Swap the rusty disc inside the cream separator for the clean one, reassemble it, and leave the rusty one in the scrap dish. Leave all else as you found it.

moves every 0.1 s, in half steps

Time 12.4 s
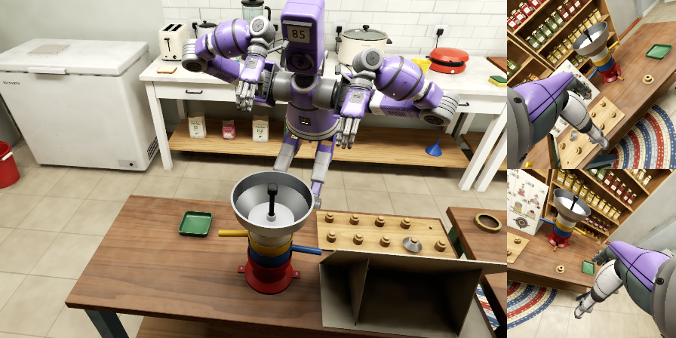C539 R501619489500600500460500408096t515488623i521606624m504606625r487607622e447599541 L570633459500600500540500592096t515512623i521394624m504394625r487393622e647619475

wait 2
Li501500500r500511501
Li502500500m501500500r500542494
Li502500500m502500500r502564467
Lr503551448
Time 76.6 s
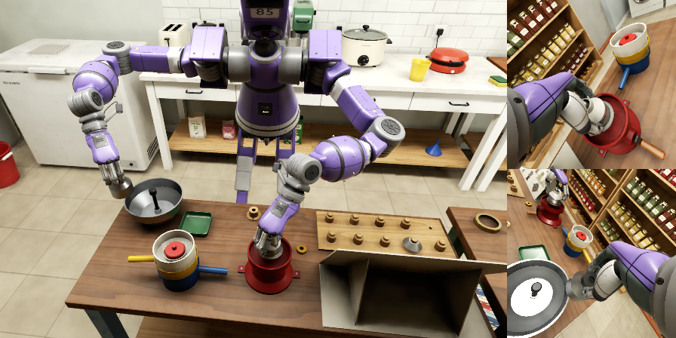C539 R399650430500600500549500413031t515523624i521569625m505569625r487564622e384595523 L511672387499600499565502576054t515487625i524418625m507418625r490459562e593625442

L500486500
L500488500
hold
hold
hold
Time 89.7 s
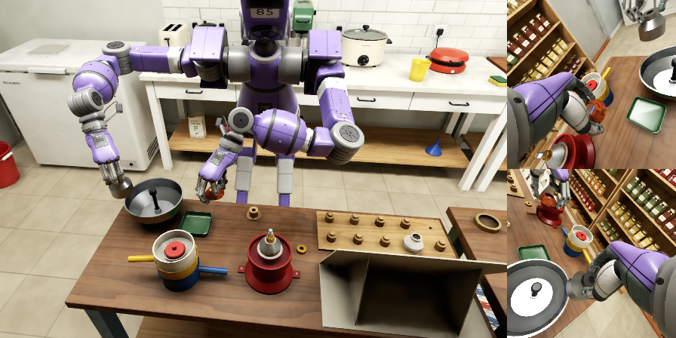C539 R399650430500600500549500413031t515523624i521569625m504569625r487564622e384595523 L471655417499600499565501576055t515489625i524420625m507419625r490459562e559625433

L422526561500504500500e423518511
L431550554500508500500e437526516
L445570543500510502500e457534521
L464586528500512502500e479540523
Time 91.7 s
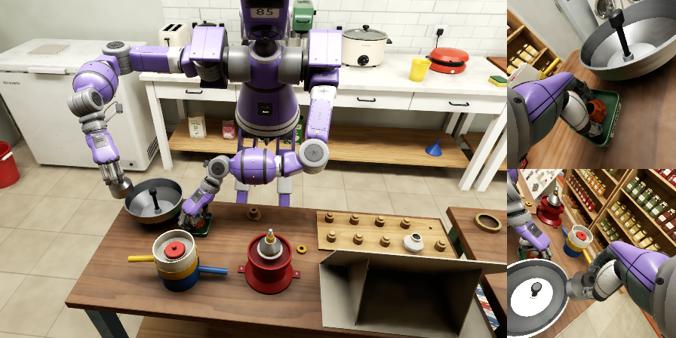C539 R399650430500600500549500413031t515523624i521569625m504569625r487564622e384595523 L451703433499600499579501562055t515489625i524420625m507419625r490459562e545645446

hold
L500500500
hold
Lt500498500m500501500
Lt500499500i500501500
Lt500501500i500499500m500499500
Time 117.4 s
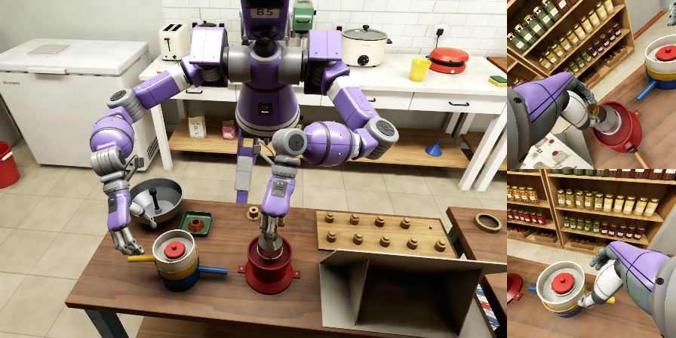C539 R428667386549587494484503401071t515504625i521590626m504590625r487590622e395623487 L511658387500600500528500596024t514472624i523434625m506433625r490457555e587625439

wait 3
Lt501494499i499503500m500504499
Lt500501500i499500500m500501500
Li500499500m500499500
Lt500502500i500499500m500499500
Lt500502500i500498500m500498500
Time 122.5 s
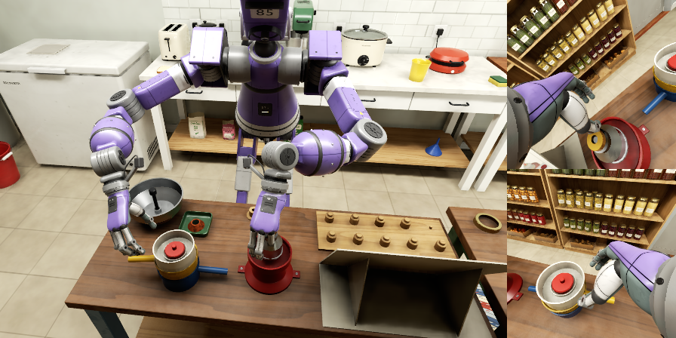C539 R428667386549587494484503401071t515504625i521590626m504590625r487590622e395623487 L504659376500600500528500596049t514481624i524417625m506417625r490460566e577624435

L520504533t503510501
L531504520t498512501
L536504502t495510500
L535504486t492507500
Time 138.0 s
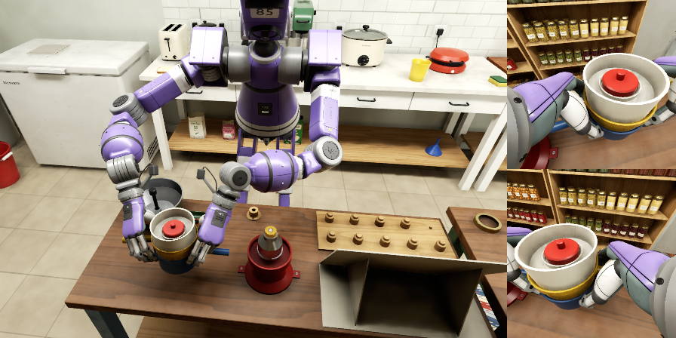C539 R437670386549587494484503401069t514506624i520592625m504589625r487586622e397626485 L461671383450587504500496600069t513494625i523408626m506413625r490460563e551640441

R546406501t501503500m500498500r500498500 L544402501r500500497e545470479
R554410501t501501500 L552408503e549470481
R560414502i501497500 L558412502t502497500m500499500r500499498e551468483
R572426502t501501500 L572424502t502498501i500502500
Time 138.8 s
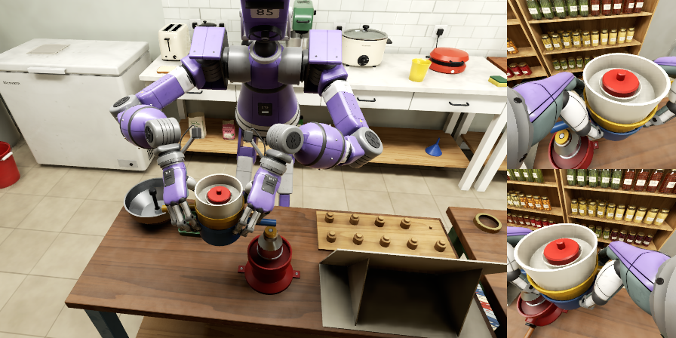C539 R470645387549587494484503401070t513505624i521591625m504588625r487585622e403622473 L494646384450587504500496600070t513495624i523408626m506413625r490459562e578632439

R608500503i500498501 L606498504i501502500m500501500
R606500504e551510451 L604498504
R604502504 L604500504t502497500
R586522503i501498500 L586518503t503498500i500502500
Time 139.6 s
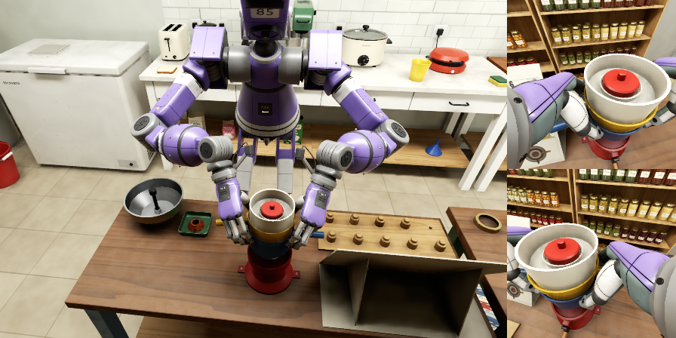C539 R498660387549587494484503401070t514505624i520591625m504588625r487585622e420632461 L522661384450587504501495600069t513495624i523409625m506413625r490460563e603635454

R500554498e501520512 L498554500r500500501
R500538502494500500500e497514512 L500538502494500500500
R500528506488500501500 L500526506488500501500
R500518508488500501500 L498518508488500501500
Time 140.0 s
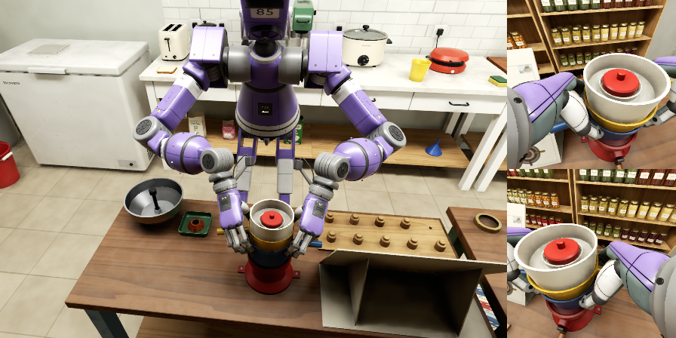C539 R498667387549587491484498401070t514505624i520591625m504588625r487585622e420636464 L523668385450587501501500600069t513495624i523409625m506413625r490460564e604639458

R500514506 L498512504
R500510502498500500500 L500508502
R500504502 L500504504
R500500506 L500500506
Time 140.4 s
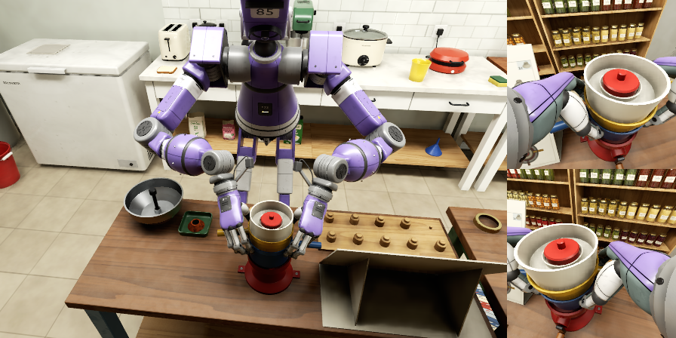C539 R498670388549586488484496401070t514504624i520591625m504588625r487585622e420638465 L523670386450587498501502600069t513495624i523409625m506413625r490460564e604640460

R502500508502500500500 L500500506
R502504502506500500500 L500504502506500500500
R500510496508500500500 L498508496510500499500
R500512494508500500500 L498512494508500500500e493492488
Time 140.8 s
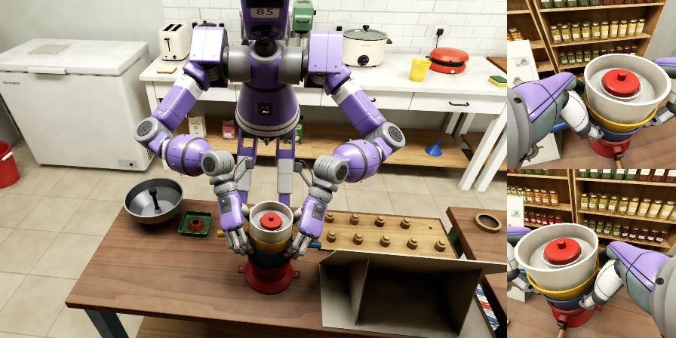C539 R498671388549587492483500401070t514504624i520591625m504588625r487585622e420638465 L522671386450587502501498600069t513495624i523409625m506413625r490460564e604640459

R500514494506500500500 L500514494506500500500e496494492
R502512496 L500514496
R500512498 L498510498
L498506500
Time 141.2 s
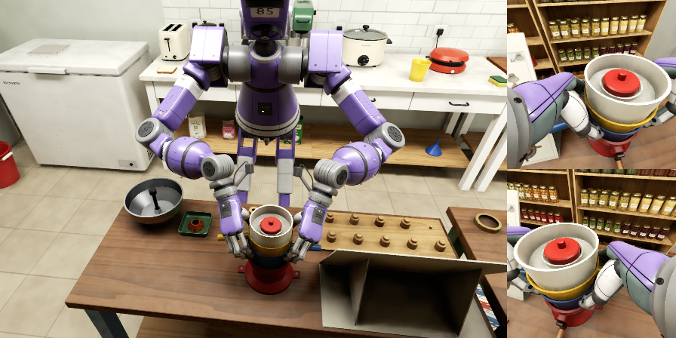C539 R498674388549587494484502401070t514504624i521591625m504588625r487585622e421638464 L523674385450587504501496600069t513495624i523409625m506413625r490460564e603640458

hold
hold
R486494501 L514496497t501498500i500501500
R472484502i500499500 L528484496t501499500i500501500
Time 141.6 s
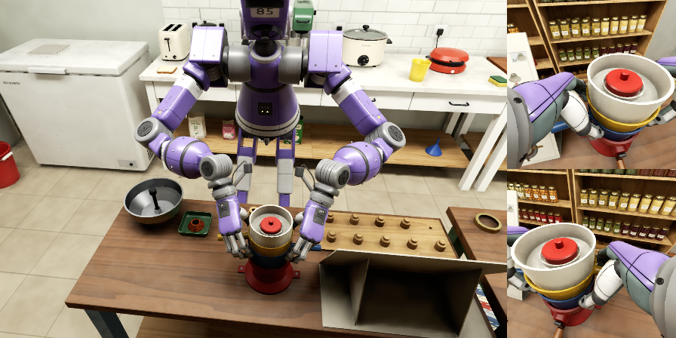C539 R496673388549587494484502401069t514505624i521590625m504588625r487585622e420638465 L524673385450587504501496600067t514494624i523410625m506413625r490460564e604640459

R472462502t500498500i500502500m500502500r500503500 L528462496t499502500i500499500m500499500
R482444503502500500500t500495500i500504500m500505500r500509500 L516444499t500506500i500495500m500494500r500500501
R490446503t500496500i500503500 L510446499i500497500r500500502
R494462500t501498500e489476491 L506462500
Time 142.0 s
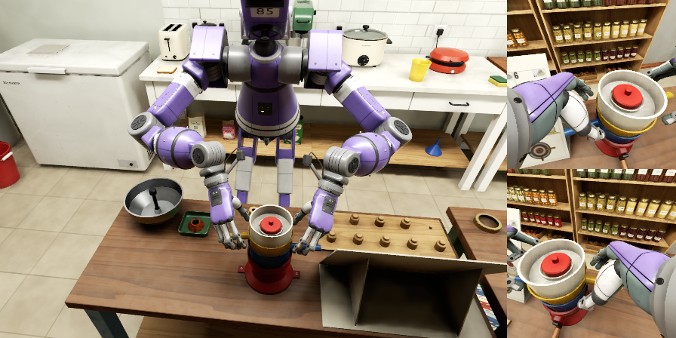C539 R493662388550587494484503401077t514501624i521593625m504593625r487593622e417633465 L528663385450587504501496600077t514499624i523407625m506408625r490460565e607635458

R498480500 L502480500t501501500
hold
hold
hold
R486484507496492502500t500507500i500494500m500494500r500495500 L506476500498508498500t500493500i500506500m500505500
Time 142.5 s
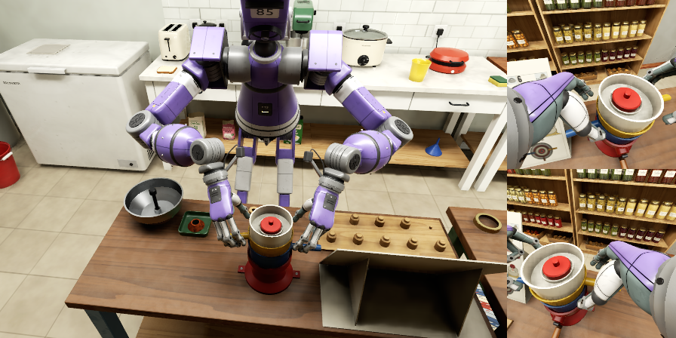C539 R493661388549587494484503401077t515501624i521593625m504593625r487593622e416631464 L528661385450587504501496600077t515499624i523407625m506407625r490460566e607634457

R469466514494482504500t500512500i500488500m500489500r500489500 L510448499494518498500t500487500i500512500m500511500
R449450521492474504500t500513500i500488500m500488500r500489500 L510424501490526497500t500487500i500512500m500512500
R440448528490470505500t500512500i500488500m500488500r500489500 L504418506490530497500t500488500i500512500m500512500
R432458536488468507500t500510500i500488500m500488500r500488500 L479432525488534495500t500490500i500512500m500512500e505466486
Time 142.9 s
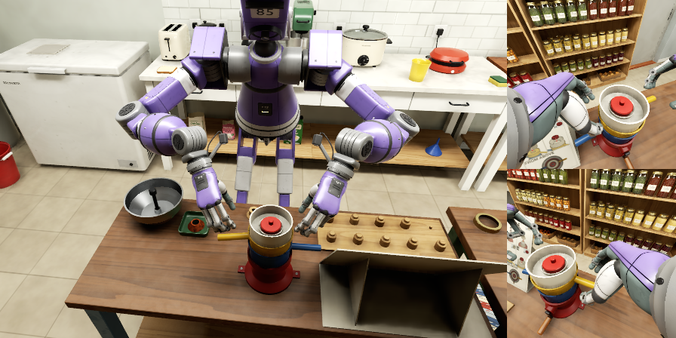C539 R483651393547588497501496400051t515514624i521580625m504580625r487581622e406624470 L530646385453588507518502598051t515486624i523420625m506420626r490460566e610628455

R426478543488466507500t500509500i500488500m500488500r500488500 L451452547488534495500t500491500i500512500m500512500
R421496545488466507500t500509500i500488500m500488500r500487500 L430470560488536495500t500491500i500512500m500512500
R419510549490466507500t500509500i500495500m500495500r500494500 L418484565488536497500t500491500i500505500m500506500
R415518551491464509500t500503500i500496500m500496500r500495500 L414498563488536497500t500499500
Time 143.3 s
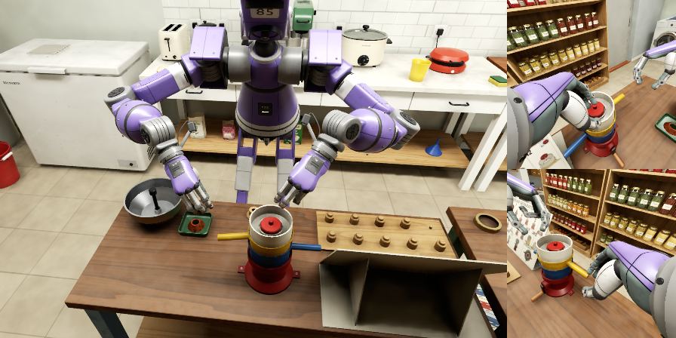C539 R466650403542591501527488404026t515525624i521566625m504566625r487567622e394618486 L516639397459591510544510589026t515475624i523434625m506434626r490460566e606626452

R417520549489464509500t500503500 L415510559488534495500t501497499i500503499m500504499
R415520551488464507500i500498500 L411522555488536495500t500499500i500502500m500502500
R417518551488466507500t501509498i500494499m500497499 L411530553488534497500t500497500i500501500m500502499
R415520553488464507500t500501500i500499500m500499500 L409536554488534497500t501490498i500504499m500504498r500500498
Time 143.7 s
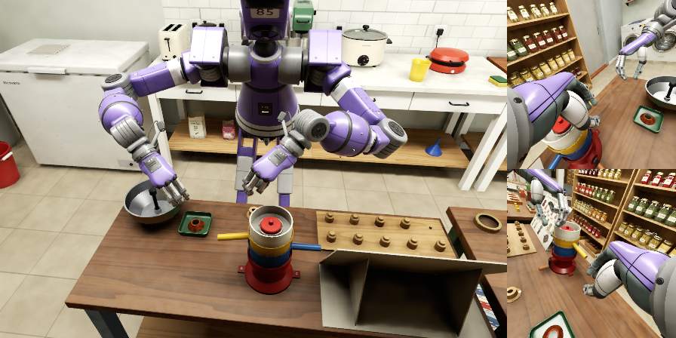C539 R447654414536593503551482416019t515529624i521563625m504564625r487565622e388613501 L497643410465593511566516573021t515472624i523436625m506436625r490460566e596631446

R419520553491464509500t500500501i500501500 L411536551488534497500t500501500i501500500m501500500r500500501
R419518551489464509500t499497501 L409536552488536497500t500494499i500503500m500503500r500500499e437516480
R417518551488464507500 L409538554486536495500t499503501i500498501m500497501r500500501e433514480
R417518551488466507500 L413536551486534495500t500496500i499502500m499501500e429514482
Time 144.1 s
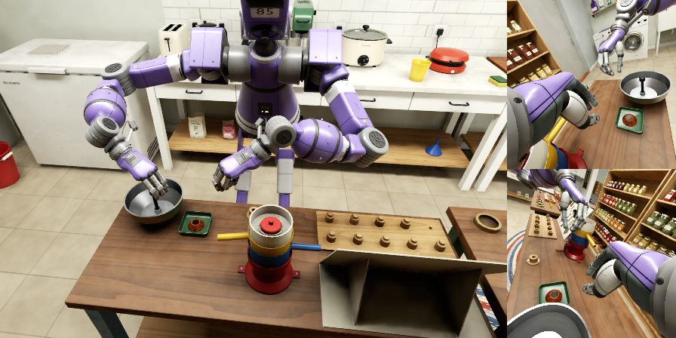C539 R431657424531595503570480432020t515529625i521564625m504564625r487565622e385608510 L480651420471595510582520554015t515468623i524438625m507438625r490460565e582635442

R417520553489466509500 L413536551488534497500t500503501i500498500m500497501
R419520551489464509500 L411534551488534497500
R419522551491464509500 L411536551488534497500
R423532549491466509500 L415542549488534497500
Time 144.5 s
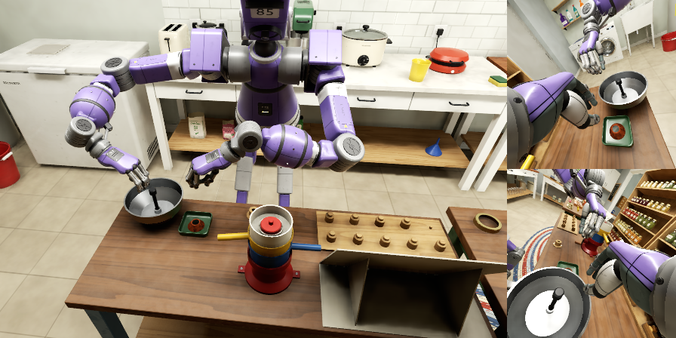C539 R410662437524597502588479457020t515529624i521564625m504564625r487565622e385606514 L458660433477597507595520525019t515470624i523436625m506436626r490460566e564638439

R427542549489466509500 L419548549488534497500
R437550544490466507500 L429556544488534495500
R444554539490468507500 L438560538488530497500
R458546531492476506500 L452552527490524499500
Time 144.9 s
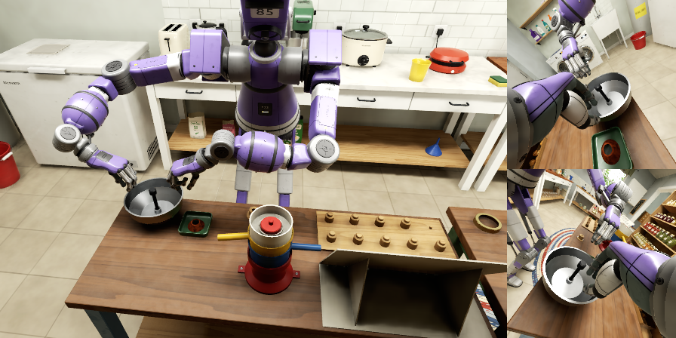C539 R395673447519598499596481482020t515529624i521564625m504564625r487565622e385609513 L442672443482598504598518498020t515470624i524436625m506435626r490460566e548639441

R473532522496484506500e502506492 L469536518494516498500
R487516511498490504500 L485518509496508500500
L496504502
L502500500500500500500
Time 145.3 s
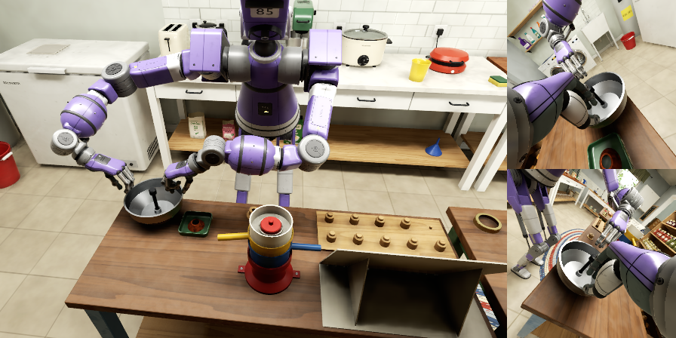C539 R391677450517598498598483490020t515529624i521564625m504564625r487565622e385610512 L437677445483598501598518490020t515470624i524436625m506435626r490460566e543640443

R500500500 L502500500
R500504500 L500502500
R500516500 L500516500
R500532500 L502532500
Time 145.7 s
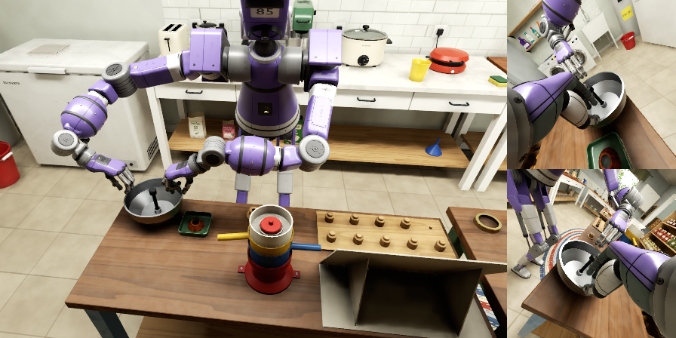C539 R391678450517599498598483490020t515529624i521564625m504564625r487565622e385610511 L438678445483598502598517490020t515470624i524436625m506435626r490460566e543641443

R500540500 L502540500
R502544500 L500542500
R502540500 L500540500e500510506
R500530500 L500532500
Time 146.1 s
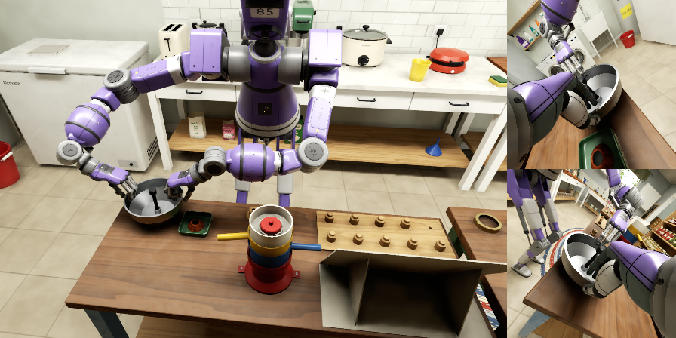C539 R392686450517599498598483490020t515529624i521564625m504564625r487565622e387615509 L438686445483598502598517490020t515470624i524436625m506435626r490460566e543644445

R500516500 L502518500
R500506502
hold
R500500500
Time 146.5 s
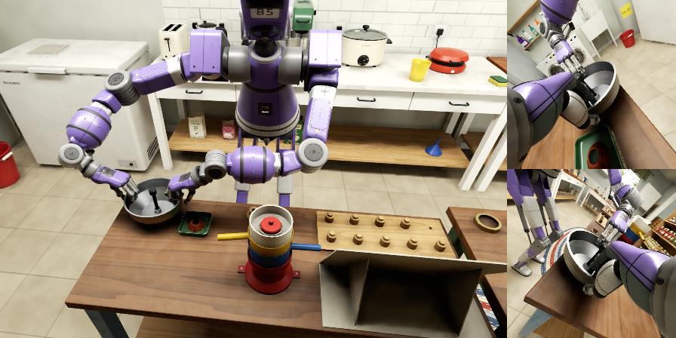C539 R392689450517599498598483490020t515529624i521564625m504564625r487565622e387616509 L438690445483598502598517490020t515470624i524436625m506435626r490460566e543644445

Rt500504500i500498500m500497500r500496500 Lt500497500i500502500m500503500
Rt500506500i500495500m500495500r500494500 Lt500495500i500504500m500506500
Rm500495500r500494500 Li500504500
Rt500505500i500495500m500495500r500494500 Lt500496500i500504500m500506499
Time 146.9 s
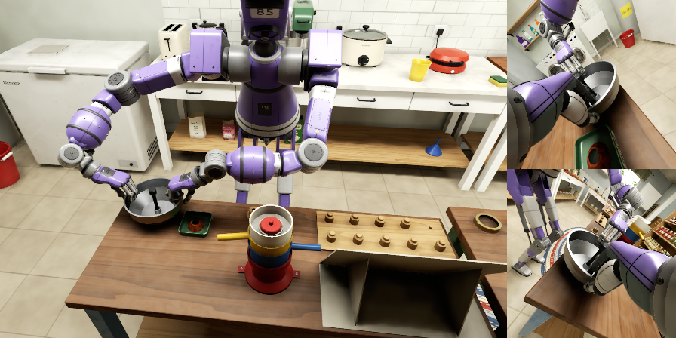C539 R392689450517599498598483490010t515534625i521560625m504559625r487559622e387616509 L438689445483598502598517490011t515466624i524439625m506441626r490460566e543644445

Rt500505500i500495500m500495500r500494500 Lt500496500i500504500m500506499
Rt500505500i500495500m500495500r500498499 Lt500496500i500504500m500505500
Rt500503500i500495500m500495500 Lt500496500i500505500m500504500
Rt500500499i500495500m500497500 Lt500496500i500505500m500499500
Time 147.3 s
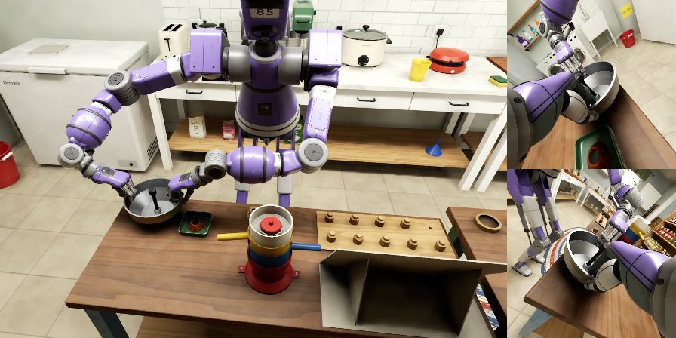C539 R392689450517599498598483490002t515537625i521554626m504555626r487557622e387616509 L438689445483598502598517490002t515462625i524444626m507446626r490460566e543644445

Rt501509497i500497498m500498498r501498499 Lt500501500i500505500
Rt502517494i499493497m500496497 Lt500495498i499502499m500504498
Rt503524491i499491495m500494496r501497499 Lt501487495i498506497m499508497r500500498
Rt502521492 Lt501484494i498506496m499509496r500500497
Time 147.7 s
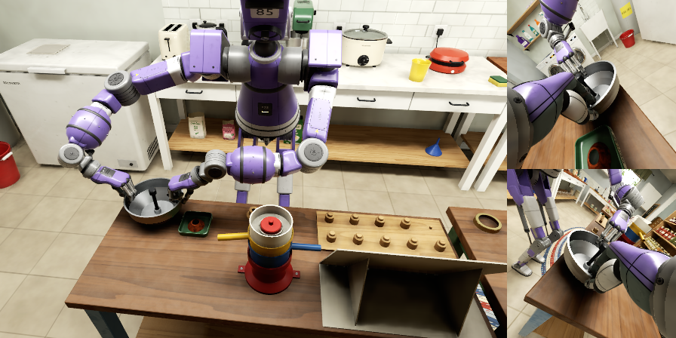C539 R391689450517599498598483490000t515540624i520553625m504555625r488557622e387616509 L438689445483598502598517490000t515461624i523445625m506447625r490460565e543644445

Ri500490495m501492496 Li499507497m499507497
Lr500500497
Lr500500497
Ri499490496 Lt502485494
Lt502484494m500508496r500500497
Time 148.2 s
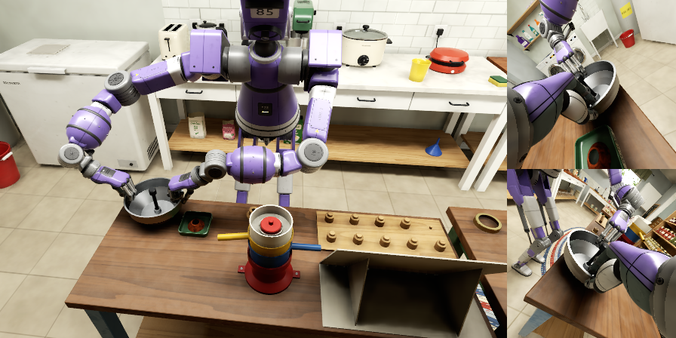C539 R392689450517599498598483490000t515539624i522553624m505554625r488557622e387616509 L438689445483598502598517490000t515460624i524445625m506447625r490459561e543644445

R500496500 L500496500i498507497
R500480500 L500480500i498508497m499508496r500499497
R500460500 L500460500t502483493
R500436500 L500438500r500499498
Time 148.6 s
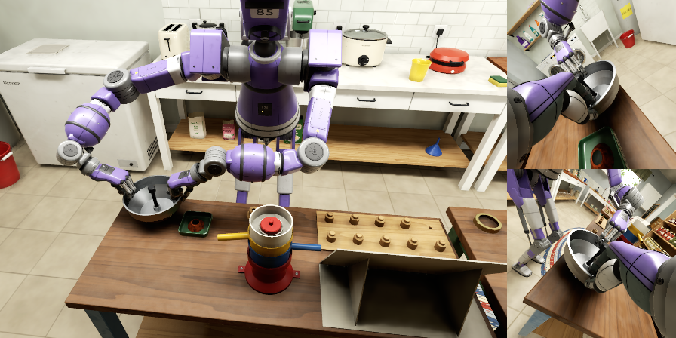C539 R392687450517599498598483490000t515540624i522553625m505554625r488557622e386614510 L438687445483598502598517490000t515460624i523446625m507447625r490459558e544643444

R500418500 L500420500t502481493i498509497m499509496r500499499
R500408500 L500408500t502480492i498509496m499510495
R500406500 L500404502r500499499
R500402500 L500402500m500510495e490450475
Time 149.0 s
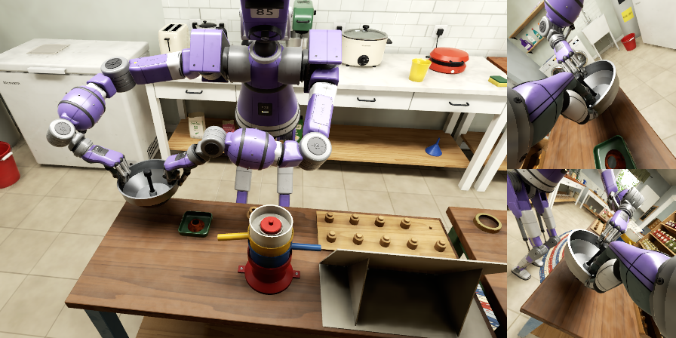C539 R392669450517599498598483490000t515540624i522553625m505554625r488557622e385605514 L438669445483598501598517490000t515460624i523446625m505447625r490458556e543636440

R502402498 L500402500e491446477
R506404496 L506404496e493448478
R513406491 L511404491
R527412484 L525412484
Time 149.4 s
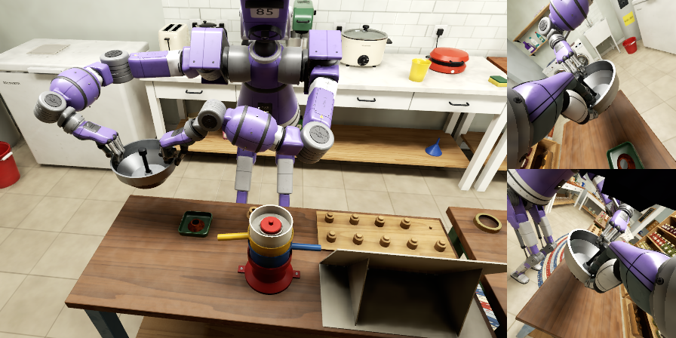C539 R392648449517599498598483490000t515540624i522553625m505555625r488557622e384600516 L439648444483598501598517490000t515460624i523446625m506447625r490457556e542624435

R539416476 L539416476
R554436465 L554434467
R567448456e502514462 L565448456
R575466451e505516456 L573466451
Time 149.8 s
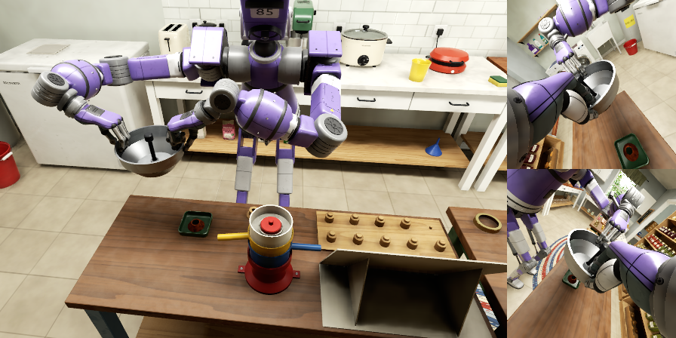C539 R404630442516599498598483490000t515539624i522553625m505554625r488557622e385602511 L450630437483598501598517490000t515460624i523446625m507447625r490457556e550617431

R579478449 L579480449
R579490449t503521491r500497499 L579490449
R581494449 L579498447
R581496449 L581500447
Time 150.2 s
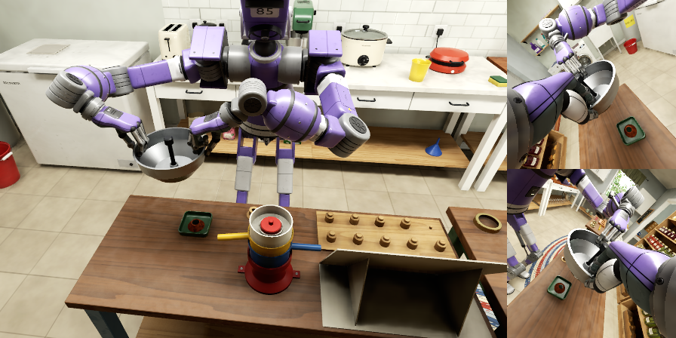C539 R422627431516599499598483490000t515539624i522553625m505554625r488557622e387607498 L468627426483598501598517490000t515460624i523446625m506447625r490457556e564617431

R581498449 L581500447
R581498449 L581498447
R583496447e528510436 L583500447
R581496447 L581500447
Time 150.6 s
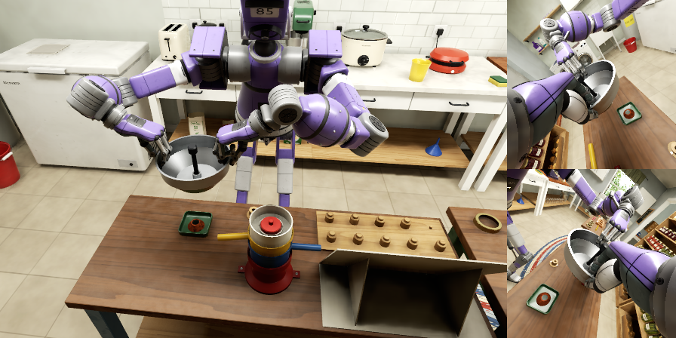C539 R437627421517599499598483490000t516539624i522553625m505554625r488557622e393611484 L484626416483598501598517490000t515460624i523446625m506447625r490457556e577618433

R581496449 L581500447e547492511
R581498449 L581500447e545490511
R581496449 L581498447e537492512
R581496449 L581498447e531492510
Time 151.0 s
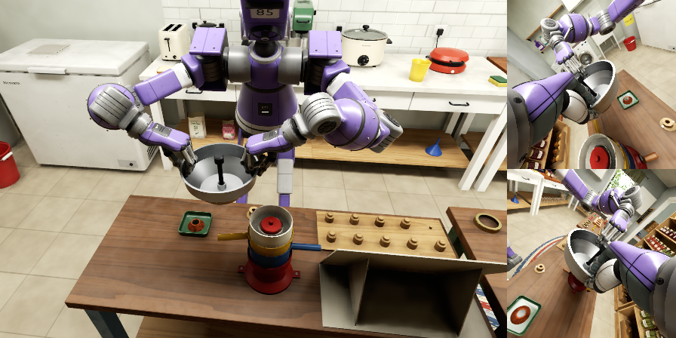C539 R455626409517599499598483490000t516539624i522553625m505554625r488557622e402612469 L502626404483598502598517490000t515460624i523446625m506447625r490457556e587616436

R579496449 L579500447e527492510
R583498447 L581500445e520488507
R583496447 L583500445e518484505
R581498449 L581502449
